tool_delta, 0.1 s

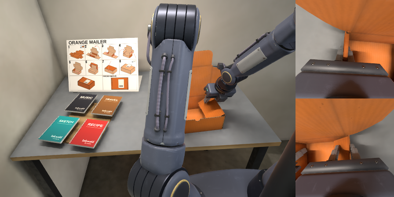R 254 521 698, -13 86 49, 99 8 12, 36. L 48 571 678, -5 87 48, 99 0 10, 9. Base. Camera 596, -4 58 82, 100 6 0

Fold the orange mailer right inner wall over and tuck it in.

R491501517492500496499 L499501505500502500498 B500500500
